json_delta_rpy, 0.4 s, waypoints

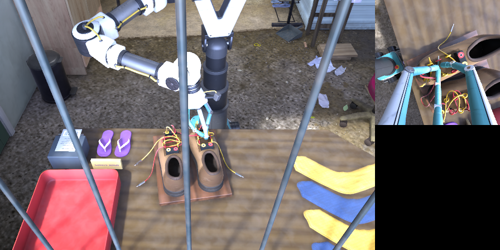R 475 -142 911, 17 19 -97, 60 -80 -6, 3, tips 0 -1 198, 13 8 200, -5 5 199. Base. Camera 1298 -304 1835, -69 8 -72, 14 99 -2

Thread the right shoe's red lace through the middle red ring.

{"arm": {"position": {"x": -1.5, "y": -1.6, "z": 12.3}, "rotation": {"roll": -2.1, "pitch": 0.6, "yaw": 0.5}, "grip": 0.05, "thumb": {"thumb_x": 0.0, "thumb_y": 7.5, "thumb_z": -3.7}, "index": {"index_x": 0.0, "index_y": -0.2, "index_z": 0.1}, "middle": {"middle_x": 14.0, "middle_y": -9.4, "middle_z": -6.2}}, "base": {"forward": -0.1, "left": 0.1, "turn_left": 0.0}}
